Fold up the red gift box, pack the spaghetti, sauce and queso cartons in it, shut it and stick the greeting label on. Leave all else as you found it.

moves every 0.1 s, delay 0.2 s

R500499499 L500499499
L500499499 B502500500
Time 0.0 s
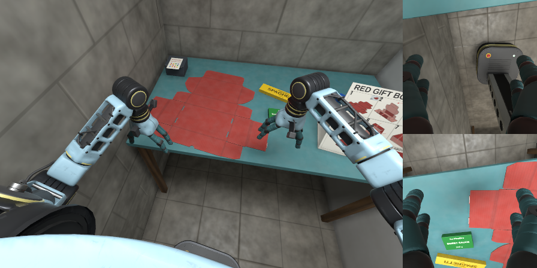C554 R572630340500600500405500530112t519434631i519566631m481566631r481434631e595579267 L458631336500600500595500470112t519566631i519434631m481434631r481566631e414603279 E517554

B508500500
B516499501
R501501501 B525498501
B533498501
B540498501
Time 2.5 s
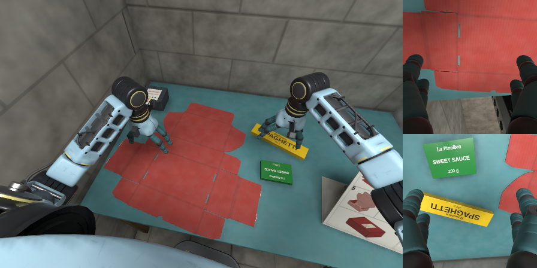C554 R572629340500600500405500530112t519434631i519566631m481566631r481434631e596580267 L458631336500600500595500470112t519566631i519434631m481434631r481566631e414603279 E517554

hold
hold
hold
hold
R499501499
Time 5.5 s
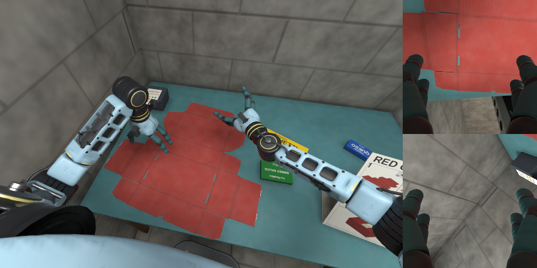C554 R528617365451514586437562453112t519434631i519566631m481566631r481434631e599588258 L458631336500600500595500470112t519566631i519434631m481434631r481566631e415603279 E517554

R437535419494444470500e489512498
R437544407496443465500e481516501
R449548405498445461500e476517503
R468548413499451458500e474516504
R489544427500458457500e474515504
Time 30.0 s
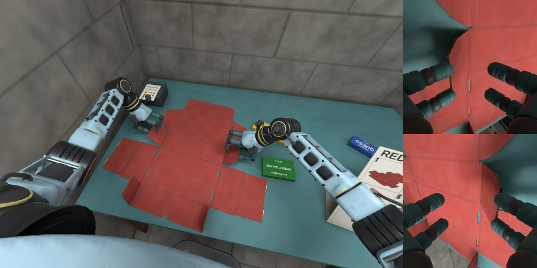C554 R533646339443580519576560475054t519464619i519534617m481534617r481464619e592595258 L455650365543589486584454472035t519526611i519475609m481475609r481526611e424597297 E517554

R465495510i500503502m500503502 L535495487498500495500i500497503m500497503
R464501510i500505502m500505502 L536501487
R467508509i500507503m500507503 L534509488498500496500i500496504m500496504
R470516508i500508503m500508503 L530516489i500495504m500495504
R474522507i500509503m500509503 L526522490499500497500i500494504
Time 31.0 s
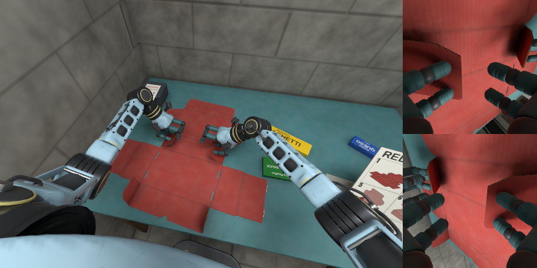C554 R509651346434572521568569477059t519464619i519539620m481538620r481464619e573596265 L479655356554582482578443474039t519526611i519471613m481472613r481526611e433604291 E517554

R496516500 L504515497
Ri500500499 Li500499499
Li500500499
hold
Ri500502501
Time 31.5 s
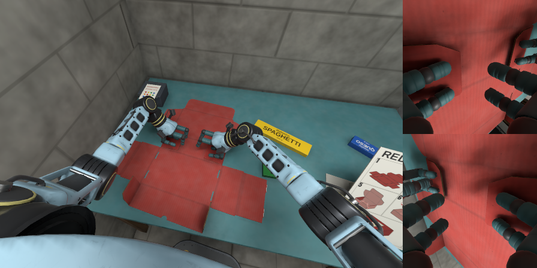C554 R506658347434572522568569477057t519464619i519537619m481537619r481464619e569596266 L482662355555581481577442474038t519526611i519472612m481473611r481526611e435604291 E517554

L501500499i500499500
Rm500501501
hold
R502488498 L499489500i500499500
R506467496500500500500 L496470500
R515451488499500495500i500502501e536497494 L493454493502500504500
R525449475496500486500e543493493 L492448479504500509500
R534458462493499478500i500499500 L492453464505500516500i500500499e471505478
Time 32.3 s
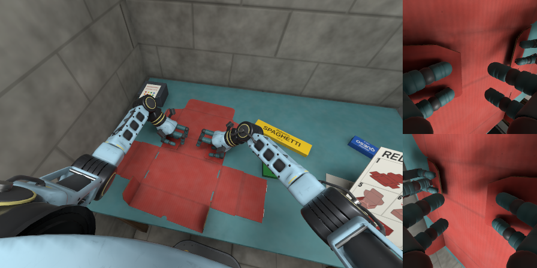C554 R507653347435573522569569477058t519464619i519538619m481537619r481464619e575596265 L481657355555581481577442475037t519526611i519473611m481473611r481526611e433604290 E517554

R539469454490500471500 L493463451507501521500i500500499
R541477451489500468500 L494471444507501525500i500501500e468499479
R542481450488500466500 L495474441508501526500i500500501e463489487
R536485458489500471500 L496480450506500522500e467484497
R524490473 L497488467503500514500e479486502
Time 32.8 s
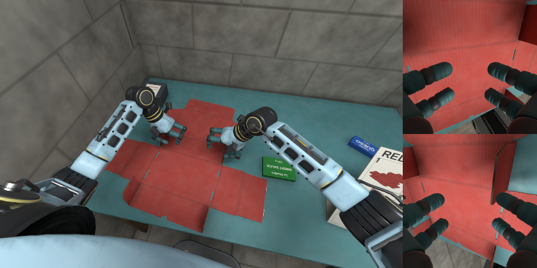C554 R522638331463592514587539471057t519464619i519537619m481537619r481464619e590590263 L477640340532594491589467470036t519526611i519474611m481473611r481526611e419605281 E517554

R511496487496500491500
hold
hold
hold
hold
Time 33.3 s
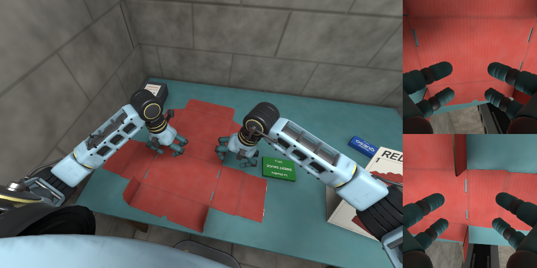C554 R530635322483598507593518469057t519464619i519537619m481537619r481464619e593587264 L476637330516599495594483469036t519526611i519474611m481473611r481526611e414602281 E517554

hold
L500499498
hold
hold
R500499498
R500494498e500494501 L500494498e501495501
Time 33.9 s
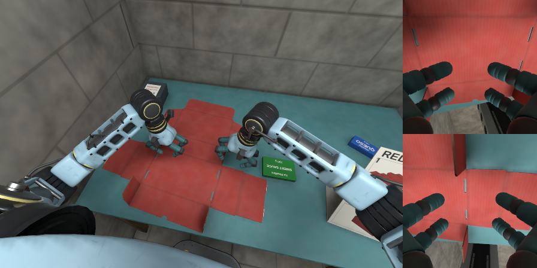C554 R530635322484598506593517469057t519464619i519537619m481537619r481464619e592587264 L476637329516599494593483469036t519526611i519474611m481473611r481526611e414602281 E517554

R500486498e500486501 L500486498e501487501
R501478499e499478501 L500478499e501479501
R501474499e499474501 L501474499e501474501
R501477499e499476500 L501477499e501476501
R500485499 L501485499
L500493499
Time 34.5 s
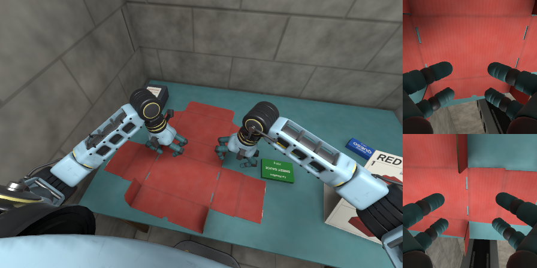C554 R530635322484598506593517469057t519464619i519537619m481537619r481464619e593587264 L476636329516599494593483469036t519526611i519474611m481473611r481526611e414602281 E517554

hold
hold
hold
R501499498 L501499498501503500500
L501501496502507500500e502501499
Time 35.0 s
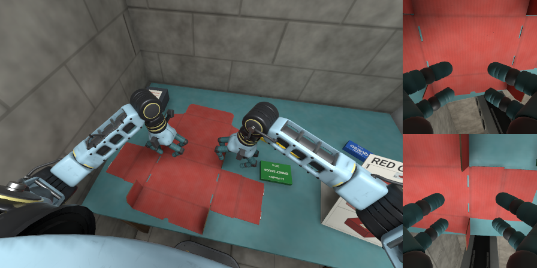C554 R530635322484598506593517469057t519464619i519537619m481537619r481464619e592587264 L476636329516599494593483469036t519526611i519474611m481473611r481526611e414602281 E517554

L502502495503513500500e503503497
L503504493504520500500e504505494
L504506492506527500500e505506493
L504507490507534500500e505508491
L505508488508540500500e505509489
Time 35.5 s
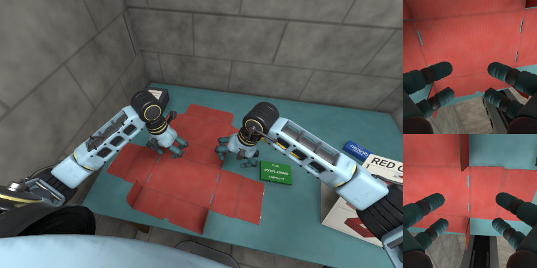C554 R530635322484598506593517469057t519464619i519537619m481537619r481464619e593587264 L476637328516599495589484457036t519526611i519474611m481473611r481526611e414603280 E517554

L505508486509546500500e506510487
L505509485510551500500e506510484
L506509484511556500500e507511482
L505508483511559501500e508511481
L506507483512561502500e509511480
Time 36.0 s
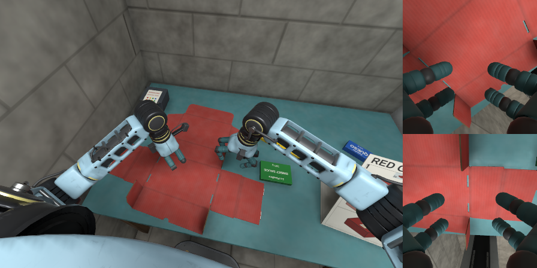C554 R530635322484598506593517469057t519464619i519537619m481537619r481464619e593587264 L478641324514599498549491414036t519526611i519474611m481473611r481526611e416606275 E517554

L505507482512563503500e509511479
L505506482512564503500e509510478
L503505482511564504500e509509477
L502504483511563505500e509508477
L502503484511562506500e509507477
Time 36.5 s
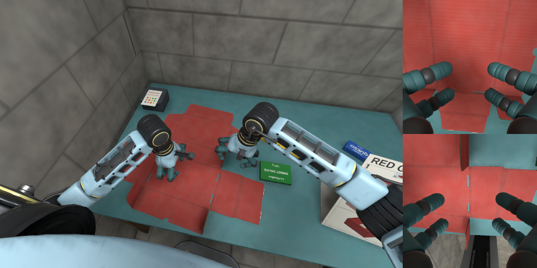C554 R530635322484598506593517469057t519464619i519537619m481537619r481464619e593587264 L480644317512599504464508407036t519526611i519474611m481473611r481526611e419611266 E517554

L501503485510559506500e508506477
L500502486509556507500e508505478
L499501486508552507500e508505479
L499500488508548507500e507504481
L499499489507543506500e506503482
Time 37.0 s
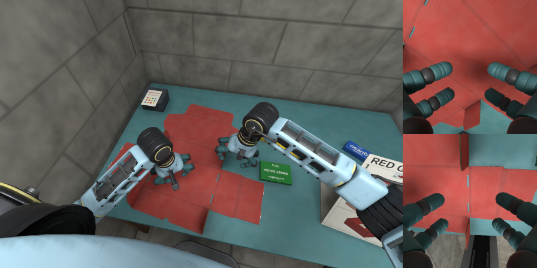C554 R530635322484598506593517469057t519464619i519537619m481537619r481464619e592587264 L481646311511599509405513470036t519526611i519474611m481473611r481526611e422613256 E517554

L498499491506537506500e506502485
L498499492504531505500e505502487
L498499493503525505500e504501490
L498499495503519504500e503501493
L499499496502512502500e502500495
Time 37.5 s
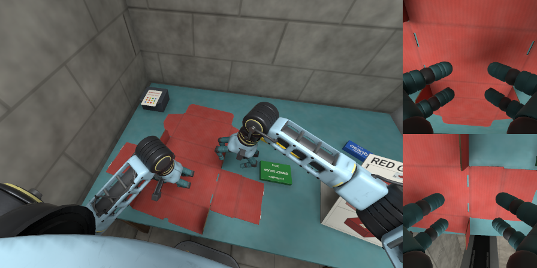C554 R530635322484598506593517469057t519464619i519537619m481537619r481464619e592587265 L480646307509599513405504531036t519526611i519474611m481473611r481526611e424614248 E517554

L500499497501506501500
hold
L500500499
hold
hold
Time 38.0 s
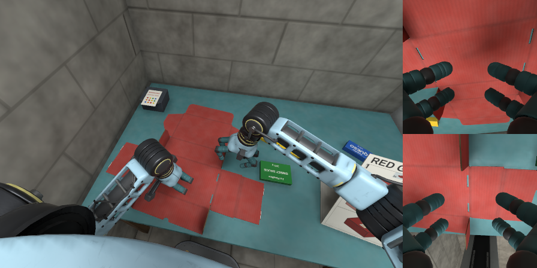C554 R530635322484598506593517469057t519464619i519537619m481537619r481464619e592587265 L480645306508599514412500548036t519526611i519474611m481473611r481526611e425615246 E517554

hold
L500499499
hold
hold
L500499500
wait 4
B497508508
B491521523
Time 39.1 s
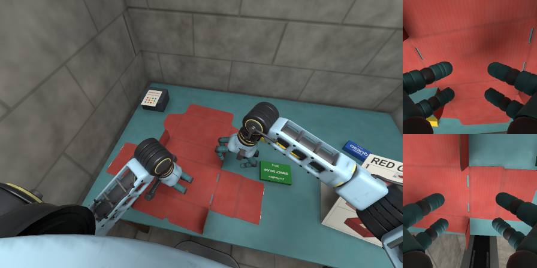C554 R530635322484598506593517469057t519464619i519537619m481537619r481464619e592587265 L479645306508599514412500548036t519526611i519474611m481473611r481526611e425615246 E517554

B485536539
B482544548
B481545548
B484538540
L505499498 B490524525
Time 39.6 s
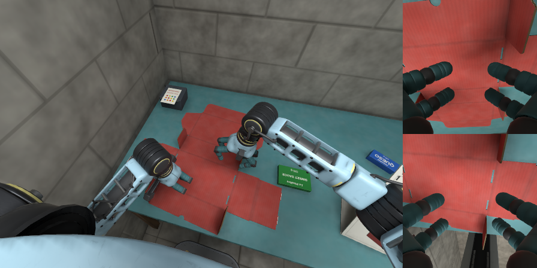C554 R528635322483598506593518469057t519464619i519537619m481537619r481464619e590587265 L478645306507599514412500548036t519526611i519474611m481473611r481526611e422614246 E517554

hold
hold
hold
hold
hold
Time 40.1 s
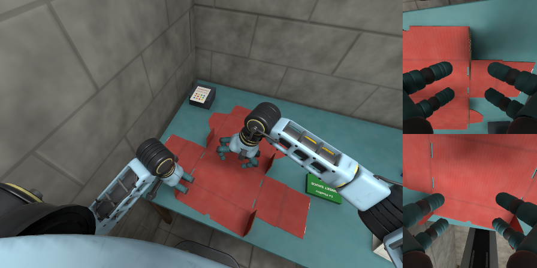C554 R531635322484598506593517469057t519464619i519537619m481537619r481464619e594587264 L481645306508599514412500548036t519526611i519474611m481473611r481526611e426615247 E517554

hold
hold
hold
hold
hold
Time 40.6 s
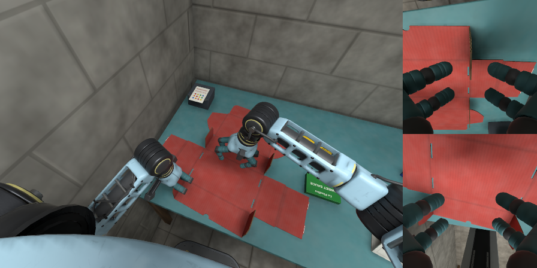C554 R530635322484599506593517469057t519464619i519537619m481537619r481464619e593587265 L480645306508599514412500548036t519526611i519474611m481473611r481526611e425614246 E517554

hold
hold
Lt500502502i500498502m500499502r500502502
Lt500509510i500491510m500491510r500509510
Lt500522518i500477518m500477518r500523518
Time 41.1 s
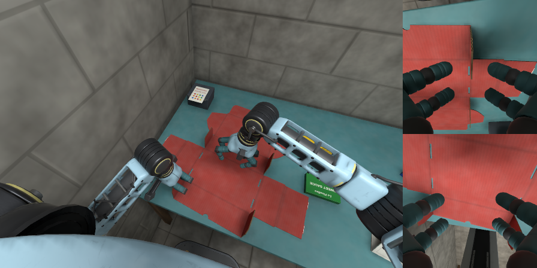C554 R530635322484598506593517469057t519464619i519537619m481537619r481464619e593587265 L479645306508599514412500548036t519526611i519474611m481473611r481526611e425614246 E517554

Lt500530517i500469517m500469517r500531517
Lt500528510i500474511m500474511r500526511
Lt500517503
Lt500508500i500490500m500490500r500510501
Lr500506500
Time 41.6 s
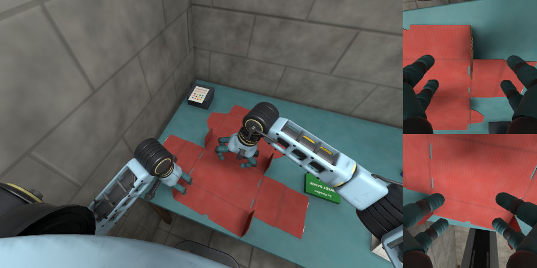C554 R530635322484598506593517469057t519464619i519537619m481537619r481464619e592587265 L479645306508599514412500548097t519558631i519444631m481444631r481556630e425614246 E517554

hold
Rt500499501r500499501 Li500498500m500498500
Rt500492507i500507506m500507506r500492507
Rt500482511i500518511m500518511r500482511
Rt500476510i500521511m500521511r500479511
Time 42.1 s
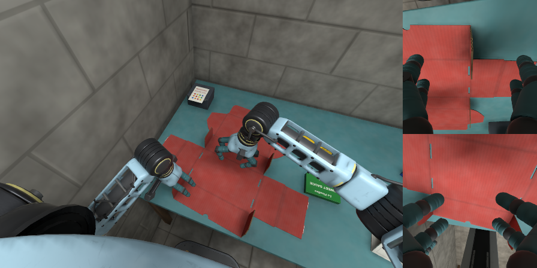C554 R530635322484598506593517469058t519463619i519537620m481537620r481463620e592587265 L479645306508599514412500548112t519566631i519434631m481434631r481566631e425614246 E517554

Rt500480506i500518507m500518507r500482507
Rt500489502i500512503m500512503r500488503
Rt500496500i500508500m500508500r500492500
hold
hold
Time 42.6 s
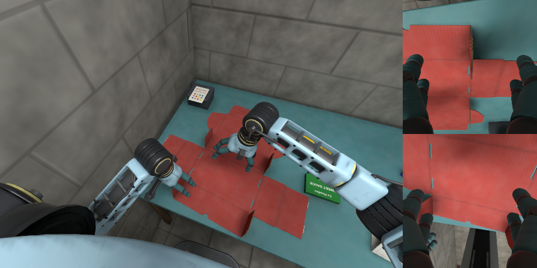C554 R530635322484598506593517469112t519435631i519563632m481562632r481438632e592587265 L479645306508599514412500548112t519566631i519434631m481434631r481566631e425614246 E517554

R502501498500509500500t500510500i500490500m500490500r500510500 Lt500489500i500511500m500511500r500489500
R503503497500517500500t500512500i500488500m500488500r500511500 L499499499t500488500i500512500m500512500r500488500
R504504497500524500500t500511500i500489500m500489500r500511500 Lt500489500i500511500m500511500r500489500
R504504496500526500500t500502501i500496501m500496501r500504501 Lt500490499i500510499m500510499r500490499
R504504497500526500500t500511501i500482501m500482501r500518501 L499500499500499500500t500489500i500510500m500511500r500490500
R505504497500526500500t500503500i500496500m500496500r500504500 Lt500489500i500510500m500511500r500489500
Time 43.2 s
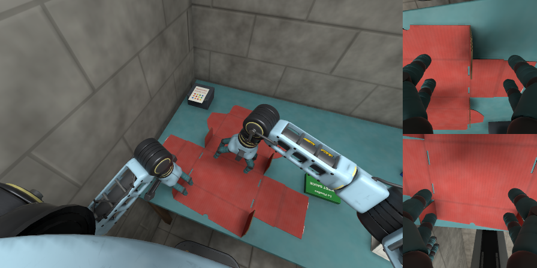C554 R531636322485598509586517452091t519447631i519554632m481554632r481446632e593588263 L479645306508599514412500548091t519553631i519446632m481446631r481554632e425614246 E517554

R505505497500526500500t500512500i500483500m500483500r500517500 L498501499t500488500i500511500m500512500r500489500
R505504497500527500500t500496498i500506498m500507498r500494498 Lt500489500i500511500m500511500r500489500
R505505496500527500500t500495499 Lt500488500i500511500m500511500r500489500
R504504496500526500500 L500501499t500488500i500511500m500512500r500489500
R504505497500526500500 L500501499t500495500i500512500m500511500r500489500
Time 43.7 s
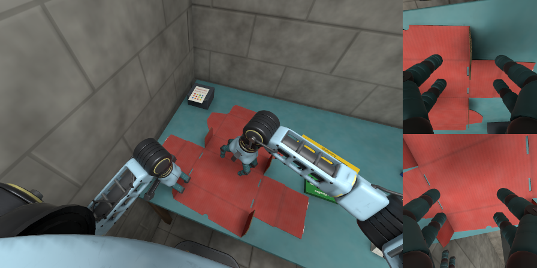C554 R532638321489598513564517426070t519455632i519542633m481542632r481458633e593591261 L479646306508599513412500547061t519537631i519460632m481461631r481540631e424614246 E517554

R504505497500526500500m500502500 Lt500496500i500505500m500505500r500495500
R504505497500526500500 L500501499t500499500
R504505497500526500500i500501500r500499500 Lt500494499i500506499m500506499r500494499
R503506497500526500500e492510495 L500501498t500499499i500502499m500501499r500498499
R503507498500527500500 L500501498i500502500m500501500r500498500
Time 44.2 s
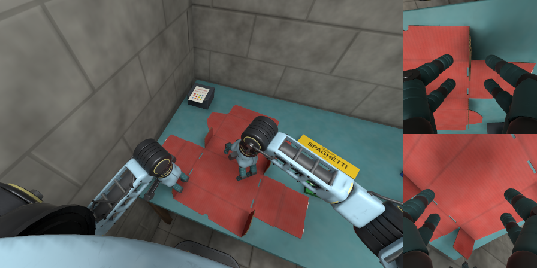C554 R534640320494598516531517407086t519448631i519551631m481552631r481449631e593594258 L479646306508599513412500547039t519527631i519471632m481472631r481528632e424614246 E517554

R502508497499526500500 Lt500502500
R502508498499526500500 L499501499
R501510498498526500500e493502502 L500501499
R499512499498526500500e493500505 L500502499
R496517500497526500500
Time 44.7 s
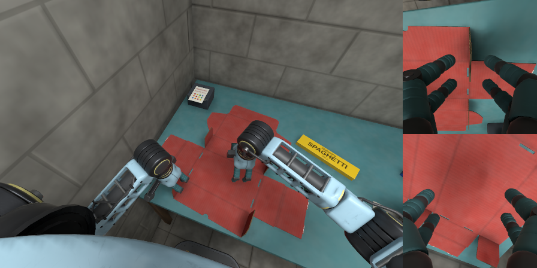C554 R536644320501599516490516402087t519448631i519551631m481552631r481449631e589598257 L478647306508599514412500547035t519526631i519474631m481474631r481526631e424614246 E517554

R493521501496525501500e486502507 L500501499
R486529503494520502500e481501510 L500501499
R481535505493514503500e475500512
R476539507492507504500 L500501499
R476539508492503504500 L500501499
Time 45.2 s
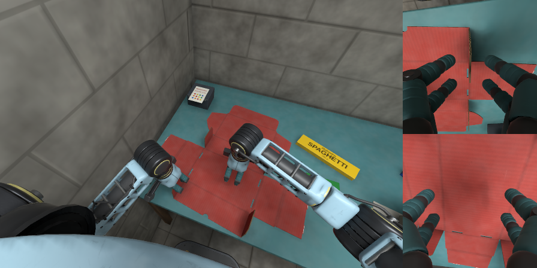C554 R534651320505599510459511409087t519448631i519551631m481552631r481449631e584598259 L479647306507599514412500547035t519526631i519474631m481474631r481526631e424614245 E517554

R482528505
R490514502498500502500
hold
hold
hold
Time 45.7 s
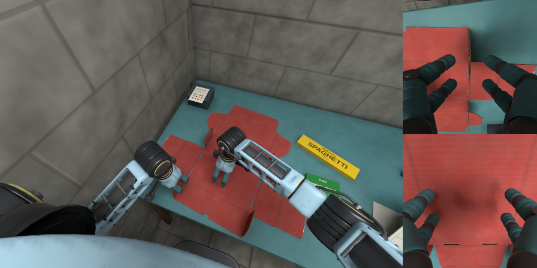C554 R526665322501600500453500412087t519448631i519551631m481552631r481449631e573598263 L479648306508599513412500547035t519526631i519474631m481474631r481526631e424614245 E517554

hold
hold
hold
R500500500
hold
hold
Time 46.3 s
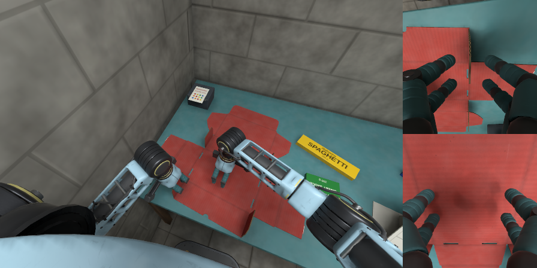C554 R525665323500600500453500412087t519448631i519551631m481552631r481449631e573599263 L479648306508599513412500547035t519526631i519474631m481474631r481526631e424614245 E517554

L500500499
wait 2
R501506499 L500507499
R501513499 L500515499
R501519499 L500522499
R501521499 L501524500
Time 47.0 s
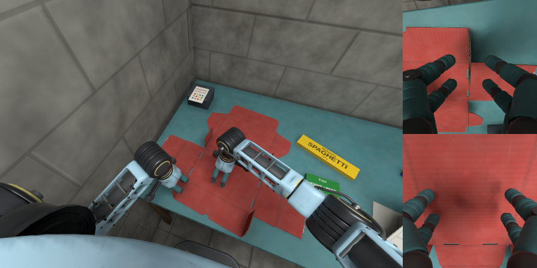C554 R525666323500600500453500412087t519448631i519551631m481552631r481449631e572599263 L478649306508599513412500547035t519526631i519474631m481474631r481526631e424614245 E517554

R501521499 L501524500
R501519499 L501523499
R501513499 L500516499
hold
hold
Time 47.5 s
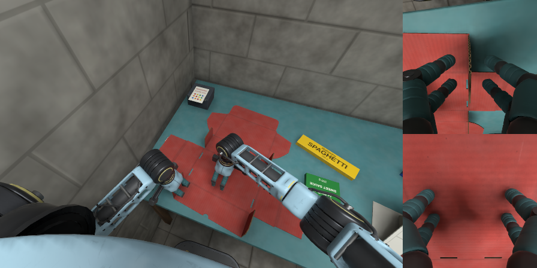C554 R526674323500600500453500412087t519448631i519552631m481552631r481449631e569599264 L479659307507599513412500547035t519526631i519474631m481474631r481526631e423614244 E517554

hold
Rm500499501
Ri500500501
hold
Rr500500501
Rt500501501 L501500502
hold
